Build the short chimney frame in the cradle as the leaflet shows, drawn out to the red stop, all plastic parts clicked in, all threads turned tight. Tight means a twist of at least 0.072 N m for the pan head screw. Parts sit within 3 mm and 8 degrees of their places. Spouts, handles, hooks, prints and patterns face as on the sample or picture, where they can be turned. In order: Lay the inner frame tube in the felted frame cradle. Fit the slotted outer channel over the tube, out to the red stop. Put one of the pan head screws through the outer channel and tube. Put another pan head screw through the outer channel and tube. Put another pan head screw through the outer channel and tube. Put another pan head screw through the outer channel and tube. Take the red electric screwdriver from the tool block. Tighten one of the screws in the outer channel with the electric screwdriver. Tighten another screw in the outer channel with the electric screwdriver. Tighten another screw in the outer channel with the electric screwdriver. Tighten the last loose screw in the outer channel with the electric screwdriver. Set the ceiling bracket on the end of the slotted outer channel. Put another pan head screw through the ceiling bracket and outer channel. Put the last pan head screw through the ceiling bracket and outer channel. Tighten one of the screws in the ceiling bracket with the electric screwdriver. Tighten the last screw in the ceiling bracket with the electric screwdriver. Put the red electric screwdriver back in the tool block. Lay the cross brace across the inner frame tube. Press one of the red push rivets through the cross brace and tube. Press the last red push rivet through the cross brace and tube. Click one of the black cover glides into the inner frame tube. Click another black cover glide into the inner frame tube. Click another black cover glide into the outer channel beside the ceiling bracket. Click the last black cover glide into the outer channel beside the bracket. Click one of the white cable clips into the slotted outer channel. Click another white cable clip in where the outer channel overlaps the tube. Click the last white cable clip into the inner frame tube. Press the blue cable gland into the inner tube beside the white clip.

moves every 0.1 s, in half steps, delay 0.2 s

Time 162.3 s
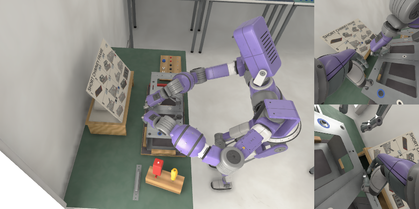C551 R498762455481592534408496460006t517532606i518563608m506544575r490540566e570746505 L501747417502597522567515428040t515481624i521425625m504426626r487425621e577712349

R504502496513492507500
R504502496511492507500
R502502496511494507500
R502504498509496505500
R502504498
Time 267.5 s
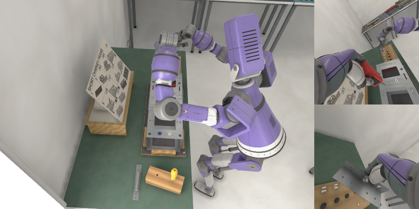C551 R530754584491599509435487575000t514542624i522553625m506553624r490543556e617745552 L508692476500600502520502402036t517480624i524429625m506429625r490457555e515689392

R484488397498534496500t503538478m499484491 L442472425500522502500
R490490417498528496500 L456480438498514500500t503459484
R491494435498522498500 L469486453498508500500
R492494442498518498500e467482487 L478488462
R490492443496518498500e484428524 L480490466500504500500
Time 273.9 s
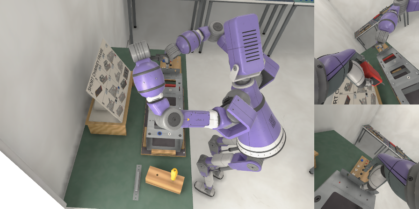C551 R522744527499600504500496600044t515508626i521590628m505544601r490540566e588688536 L489685450500600502502502400036t515479624i524429625m506429625r490457555e516689384

Rm501499492
hold
R502500504t500506501i499497501
R506500516500494498500t500512501i500492501e509490505 Lt506459484
R511500527502488496500t500515500i500488501e521478510
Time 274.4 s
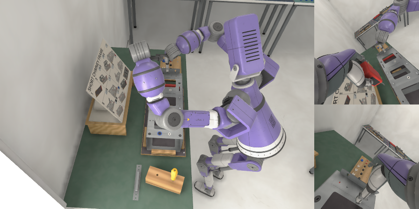C551 R522744527499600504500496600071t515488623i515605624m506543575r490540566e588688536 L489685450500600502502502400036t515479624i524429625m506429625r490457555e516689384

R516500539501486494500t500513496i500488499e530482519
R520504542501486494500t500511489i500488491e531498527
R521508550501482494500t501512484i501487484e535504533
R522514556503480494500t501509487i501489485e540506534
R522516558503480494500t501511492i501490491e541504532
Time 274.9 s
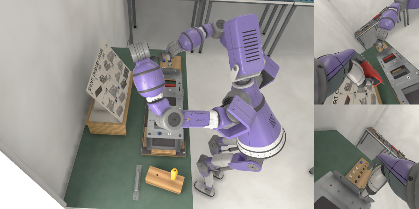C551 R526744536504600505488495599039t515509617i515585620m506543574r490540566e596686542 L489685450500600502502502400036t517480624i524429625m506430625r490457555e516689384

R522520554503480492500t501511497i501490497e539510530
R521522552503480492500t501511499i501490499e539520532
R522528554503478494500t501509500i501494500
R519530552505478493500i501495500
R517538549505480493500i501496500
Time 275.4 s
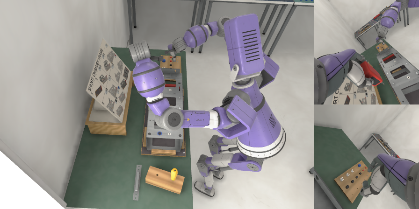C551 R532750552509599509469494595015t517526607i517568608m506543574r490540566e607690551 L489685450500600502502502400036t517480624i524429625m506430625r490457555e516689384

R515542545505480493500t500498500
R515544545505480493500t500500499i500498500
R512546543505480493500t500498499i500498499
R512548541506480495500t500506497i501493497m500500498r500500498e519518512
R512546539506480495500t500501499i500498499m500501500r500499500 Lt503458484m499519492
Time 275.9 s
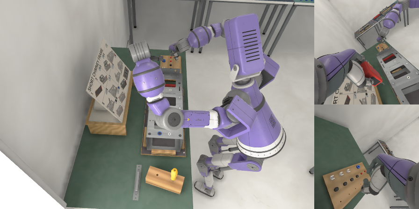C551 R536761565514598516450493586009t517529607i518564608m506543574r490540566e614696556 L489685450500600502502502400036t517480624i524429625m506430625r490457555e516689384

R512542541508480495500t501506498i501495498m500500498r500500499
R514542543508480495500t500499502i499504502m500500501r500500501
R515542545506478495500
R514538543506478497500
R516536543506480497500
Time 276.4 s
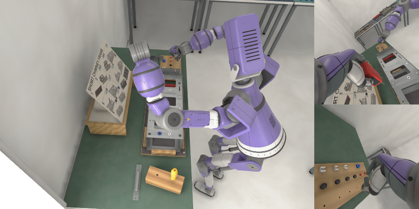C551 R540774578515596526432491573005t518532606i518562607m506543574r490540566e620702559 L489685450500600502502502400036t516480624i524429625m506429625r490457555e516689384

R516536543506480497500
R516534543506478497500e529528509
R516536543506478497500e531534509
R516536543508480499500e529532507
R516538539506482499500
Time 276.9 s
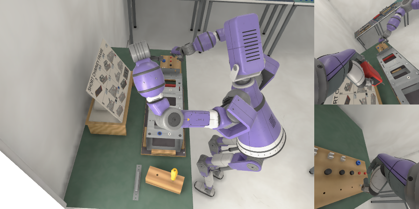C551 R544784590512593534419490557007t517531607i518563608m506543574r490540566e627709562 L489685450500600502502502400036t516480624i524429625m506429625r490457555e516689384

R516540537506482499500
R511538529504486500500
R508532519502490500500
R505528512502494500500
R505522508502496500500
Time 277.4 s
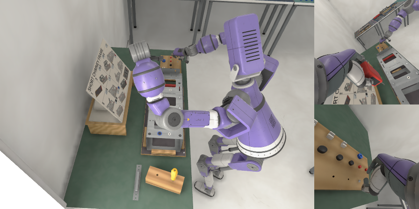C551 R547793598508592539411488545007t517531607i518563608m506543574r490540566e631715562 L489684450500600502502502400036t516480624i524429625m506429625r490457555e516689384

R502512504
R500504502
hold
hold
hold
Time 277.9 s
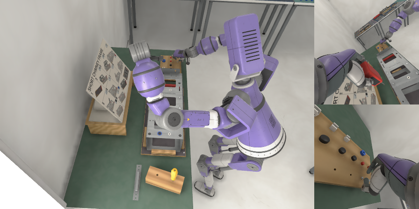C551 R548797600507591540410488542007t517531607i518563608m506543574r490540566e631717562 L489685450500600502502502400036t516480624i524429625m506429625r490457555e516689384

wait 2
R500510500
R500520498
R500520498
R500514500
R500508502
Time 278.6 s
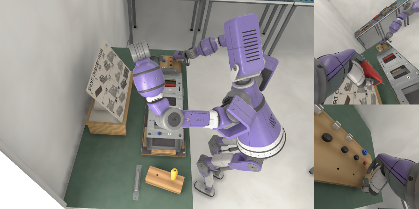C551 R548800600507591540410488542007t517531607i518563608m506543574r490540566e630719562 L489685450500600502502502400036t516480624i524429625m506429625r490457555e516689384

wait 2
Rt500503500i500497500
Rt500505500i500495500
R500502500i501495500
Ri501495500
Ri501495500
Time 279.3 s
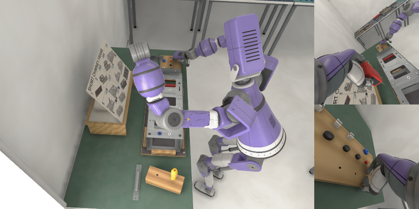C551 R548801600507591540410488542002t517534606i518560608m506543574r490540566e630719562 L489685450500600502502502400036t516480624i524429625m506429625r490457555e516689384

Rt501501500i501495500
Rt501496500i501495499
Rt501499499i500498498
Rt501503498i500497498m500500497r500500497
Ri500499498
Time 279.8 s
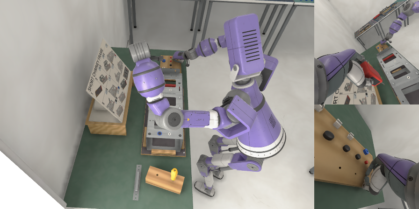C551 R548801600507591540410488542000t517534606i519554608m506543574r490540566e630719562 L489685450500600502502502400036t516480624i524429625m506429625r490457555e516689384

Rt500505499i500498499m500500497r500500497
Ri500497499m500500497r500500497
Rm500500497
Ri501496498m500500497r500500497
hold
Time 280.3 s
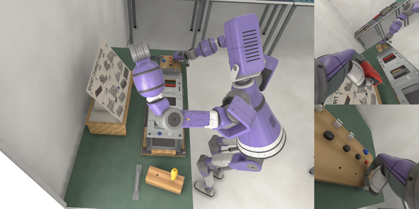C551 R548801600507591540410488542000t517536606i519555608m507543570r490540562e630719562 L489685450500600502502502400036t516480624i524429625m506429625r490457555e516689384

Rm500500497r500501498 L500500504
R500494500 L496510517
R500486500e500484500 L489526533
R500480500m500501498r500501499e502484502 L485552548502500498500
R497478494e504486502 L483574554e489534509
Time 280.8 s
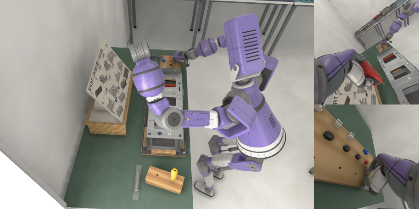C551 R548800600507591540410488542000t517536606i519555608m507543566r490541559e630718562 L489686453500600502502502400036t516480624i524429625m506429625r490457555e515690385

R488464483500498500500 L484588556502500498500e489540507
R475446468498496500500 L483586554504500500500e490538505
R465440451498494500500 L483588554504498498500
R454436438498494502500 L481588554504498498500
R451438433496494502500 L480588556506498497500
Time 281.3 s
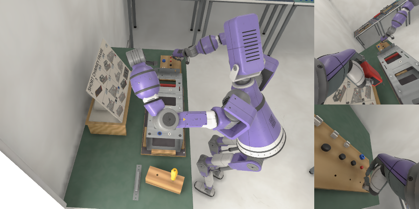C551 R543788593505592540409488540000t517536606i519555608m507544564r490542558e629712562 L484710469502600504503504400036t516480624i524429625m506429625r490457555e512701388

R451440433496492500500 L478582557508498495500
R453438430498492502500e471464491 L480580556506500495500
R457434430498494502500e467460489 L479574554504500498500
R463434431496498502500e469466487 L484556540504500498500
R465432429496498502500e468466485 L490538525
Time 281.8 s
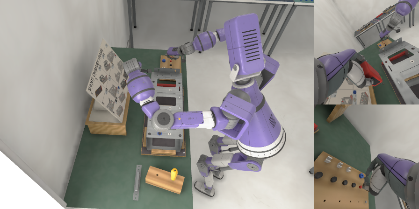C551 R531773576501593538407487535000t517536606i519555608m507544564r490542558e622703560 L479732483506600508504508400036t516480624i524429625m506429625r490457555e510712397

R466432427496498502500e468464483 L495516511e499502508
R468432427e466462479 L498504502e500498502
R470438423496502502500e461464476 Le500496500
R468444419496504502500
R463454415496504502500
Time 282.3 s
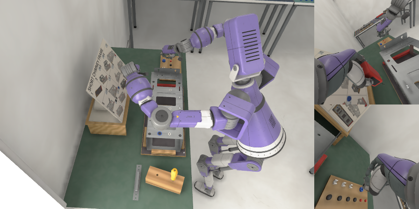C551 R521755556499594535407486534000t517536606i519555608m507544564r490542558e613693555 L477739488507599509504509400036t516480624i524429625m506429625r490457555e510714400

R459462412496506502500
R458474408496508502500e433476451
R459486410498508502500
R466510427498506502500
R476532446
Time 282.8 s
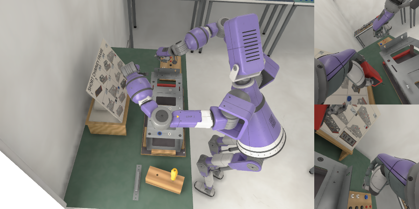C551 R511744532498595532409485540000t517536606i519555608m507544564r490542558e596687543 L477739488507599509504509400036t516480624i524429625m506429625r490457555e510714400

R487546473498502500500
R497552492e483522494
R502548500
R502540500
R500522500
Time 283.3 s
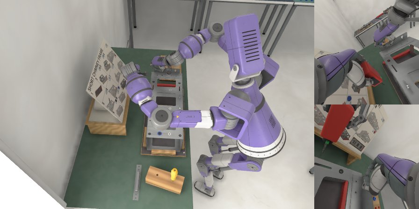C551 R506755522499595531411485543000t517536606i519555608m507544564r490542558e589693539 L477739488507599509504509400036t516480624i524429625m506429625r490457555e510714400

hold
hold
hold
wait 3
R500504498504500496500
R500506496507500489500
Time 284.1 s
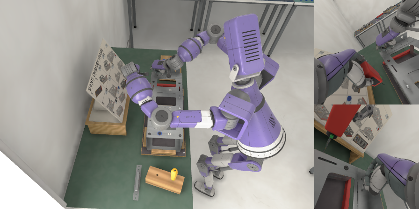C551 R506759522499595531411485542000t517536606i519555608m507544564r490542558e588694539 L477739488507599509504509400036t516480624i524429625m506429625r490457555e510714400

R500508496509500485500
R500508496509500485500
R500508498505500491500
R500506500502500496500
R500504500
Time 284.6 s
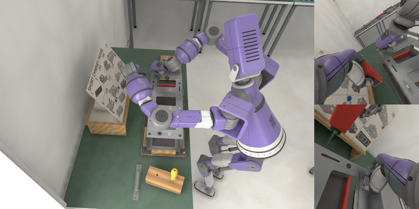C551 R507760522509593537409492542000t517536606i519555608m507544564r490542558e584695535 L477739488507599509504509400036t516480624i524429625m506429625r490457555e510714400

hold
hold
R502500500
R500502500
R498502500
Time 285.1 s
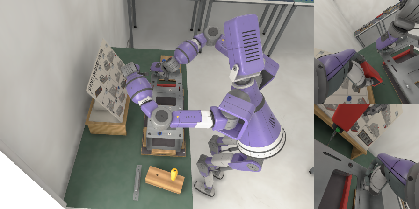C551 R507761522510592537409493542000t517536606i519555608m507544564r490542558e584695535 L477739488507599509504509400036t516480624i524429625m506429625r490457555e510714400

hold
R502500500
R502500500
R500502500
hold
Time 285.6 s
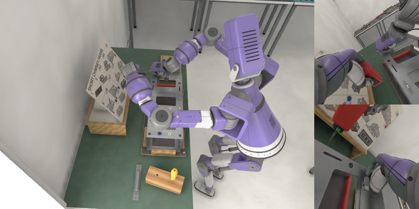C551 R506762522509592537409492542000t517536606i519555608m507544564r490542558e584695535 L477739488507599509504509400036t516480624i524429625m506429625r490457555e510714400

hold
hold
hold
Li497521493m499518493
hold
hold
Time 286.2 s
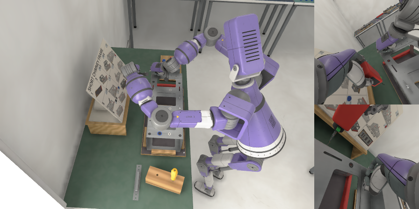C551 R506762522509592537409492542000t517536606i519555608m507544564r490542558e584696535 L477739488507599509504509400036t516480624i524429625m506429625r490457555e510714400

Rt500502499i500497499
Rt500501500i500499500
Rt500499500i500501500
Rt500498500i500502499
Rt500497500i500503500
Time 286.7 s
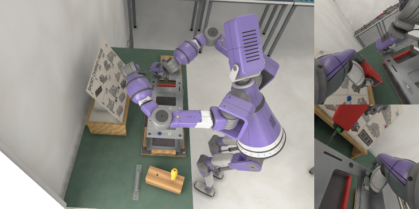C551 R506762522509592537409492542000t517536606i519555609m507544564r490542558e584696535 L477739488507599509504509400036t516480624i523429625m506429625r490457555e510714400

Rt500496500i500503500
Rt500496500i499506500m500499503r500500502
Rt500498500m500499506r500500504
Rm500500506r500499505
Rm500500506r500500506
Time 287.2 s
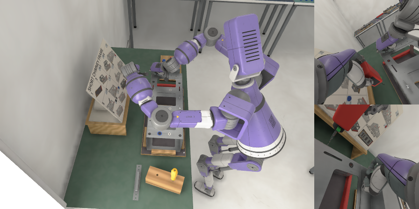C551 R506762522509592537409492542006t517531606i518561608m507543567r490542559e584696535 L477739488507599509504509400036t516480624i523429625m506429625r490457555e510714400

Rm500500504r500499505
Rm500500503r500500506
Rr500499505
Rr500499504
hold
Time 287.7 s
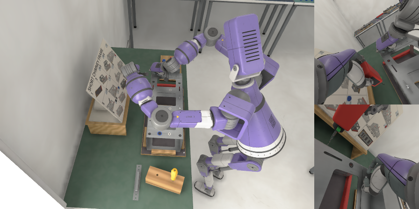C551 R506762522509592537409492542007t517531606i518563608m507543573r490541568e584696535 L477739488507599509504509400036t516480624i523429625m506429625r490457555e510714400

Rt501499500i500501499
Rm499500501r500499501
Rt500499500i500501500
Rr500499500
Rr500500499 Lt503458483
Rr500500498
Rr500500498
Rt500499500i499501500r500500498
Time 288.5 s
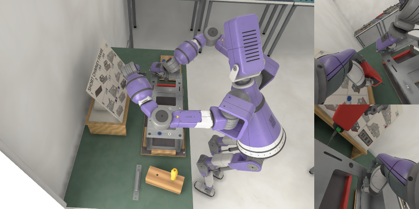C551 R506762522509592537409492542008t517530606i518564608m506543574r490539570e584696535 L477739488507599509504509400036t515480624i523429625m506429625r490457555e510714400

Rr500501498
Rt500499500i500501500r500501498
Rr500502497
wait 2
R502488500i500499499
R500474500t500503499i500496498m500500499e504482498
R500458500t501508497i501492496m501500497r500500498e506472495
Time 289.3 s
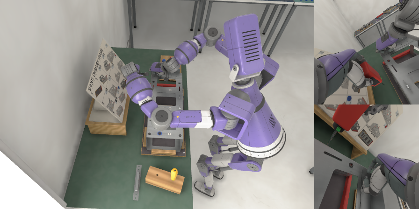C551 R506762522510592537409493542010t517529606i518565608m506543574r490541565e584695535 L477739488507599509504509400036t515480624i523429625m506429625r490457555e510714400

R500448500t501512495i502489495r500500497
R502442504t500500501i500500501m500500501r500499501
R505440514t500495503i499505504r500499503
R519456544500502500500
R534482575i499503501e548488541
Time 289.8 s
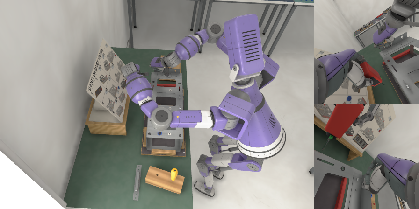C551 R507749522509592537409492542000t518536604i519558605m506543573r490540564e587688535 L477739488507599509504509400036t515480624i523429625m506429625r490457555e510714400

R541508586502502502500e553500547
R541522588502504502500e555512549
R541534588e555520547
R541538586500500500500e557524544
R539542585e558524540
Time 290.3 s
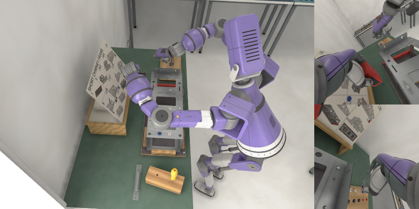C551 R516748543510592538411491544006t518531606i518563608m506543574r490540566e602689548 L477739488507599510504509400036t515480624i523429625m506429625r490457555e510714400

R539544585502496502500e554526535
R539548583502494502500
R536550579500494502500
R536552579
R536554579502498502500e542528518
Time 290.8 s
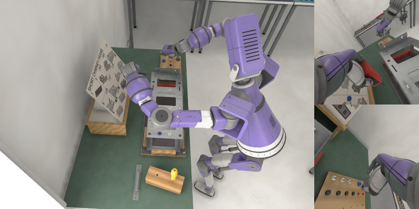C551 R527760566508592539409490541007t518531607i518563608m506543574r490540566e617697557 L477739488507599510504509401036t515480624i523429625m506429625r490457555e510714400

R536552577
R538552577
R538550579
R538552577502502502500
R538554575502504502500
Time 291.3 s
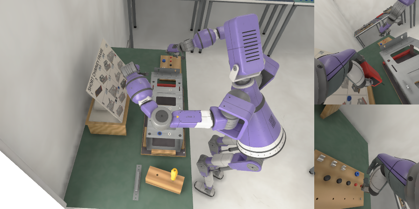C551 R537775588506592539409489539007t518531607i518563608m506543574r490540566e627706561 L477739488507599510504509400036t515480624i523429625m506429625r490457555e510714400

R538558575
R535558567500502500500
R530560557502504500500
R518550536 Lt505458484
R510538519500502502500
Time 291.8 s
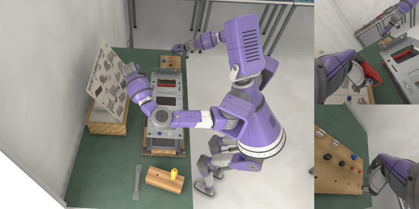C551 R547790607507592540410489542007t518531607i518563608m506543574r490540566e630715562 L477739488507599509504509400036t515480624i523429625m506429625r490457555e510714400

R503520506
hold
hold
hold
hold
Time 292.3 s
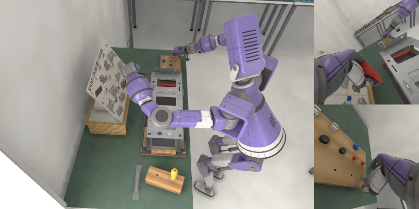C551 R548797611507591540410488543007t518531607i518563608m506543574r490540566e629719562 L477739488507599509504509400036t515480624i523429625m506429625r490457555e510714400

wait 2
R502510500
R502520500
R500520500
R500514500
hold
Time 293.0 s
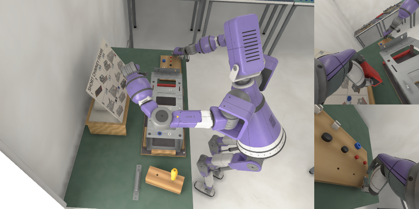C551 R548801611507591540410488543007t518531607i518563608m506543574r490540566e628721562 L477739488507599509504509400036t515480624i523429625m506429625r490457555e510714400

hold
Rt500499500
hold
Rt500502500i500497500
Rt500504501i500495500
hold
Ri501495500
Rt501502500i501495500
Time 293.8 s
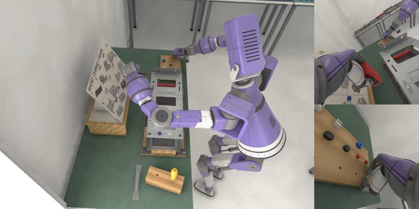C551 R549801611507591540410488543002t517534606i518560608m506543574r490540566e628721562 L477739488507599509504509400036t515480624i523429625m506429625r490457555e510714400

Ri501495500
Rt500502500i500495500
Rt500499500i500499499 Lt506458483
Rt501502498i501497497m500500498r500500498
Ri501497497m500500497r500500497
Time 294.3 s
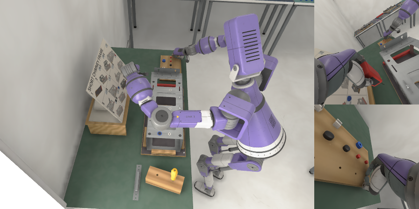C551 R548801611507591540410488543000t517535607i519555609m506543574r490540566e628721562 L477739488507599509504509400036t515480624i523429625m506429625r490457555e510714400

Rt501503499m500500497
Ri500496499m500500497r500500497
Rm500500497r500500497
Rm500500497
Rt500504499i501496498m500500497r500501497
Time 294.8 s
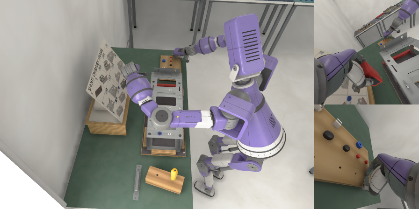C551 R549801611507591540410488543000t518535606i519555608m506543570r490540562e628721562 L477739488507599509504509400036t516480624i523429625m506429625r490457555e510714400

Rt500504498m500500497
R500494500r500501498
R502488500m500501498r500501498
R500480500
R500474496
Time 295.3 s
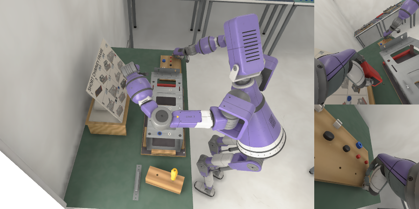C551 R549801611507591540410488543000t518535606i519554608m506543566r490541559e629720562 L477739488507599509504509400036t516480624i523429625m506429625r490457555e510714400

R498462478500498500500
R498448458498498500500
R496440436498498500500
R494440422498496502500e524464502
R493440412498496502500e524470502 Lt504458483
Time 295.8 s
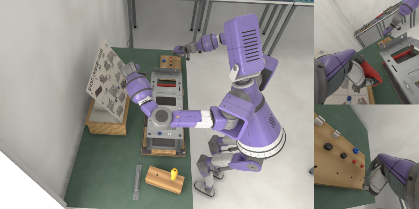C551 R548790604506592539410488542000t517535606i519554608m506544565r490542557e634715563 L477739488507599509504509400036t516480624i523429625m506429625r490457555e510714400

R493442412496496500500e516474500
R493446410496496500500e506478499
R489440413496498502500e498472498
R491444412496498500500
R487440415
